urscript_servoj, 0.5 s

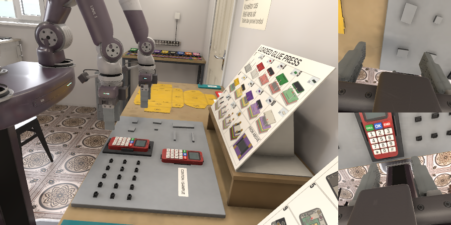R joints -29 14 31 114 0 21 30, 328 -39 960, 1 0 -100, 0 -100 0, 56. L joints 5 18 35 103 0 24 -5, 402 218 944, 1 0 -100, 0 -100 0, 94. Torso joints 758. Base. Camera 502 -679 1274, 0 92 -39, 100 3 7
servoj([-0.5107, 0.2443, 0.5343, 1.9935, -0.0035, 0.3624, 0.5179]) # right
rq_move(104) # right
servoj([0.0853, 0.3176, 0.6075, 1.7921, 0.0075, 0.4127, -0.0936]) # left
rq_move(0) # left
set_torso([0.758])
set_base([0.000, 0.000, 0.0000])

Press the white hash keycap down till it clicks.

servoj([-0.4982, 0.1841, 0.4940, 2.0164, -0.0055, 0.4494, 0.5157]) # right
rq_move(1) # right
servoj([0.0849, 0.3192, 0.6076, 1.7907, 0.0065, 0.4122, -0.0922]) # left
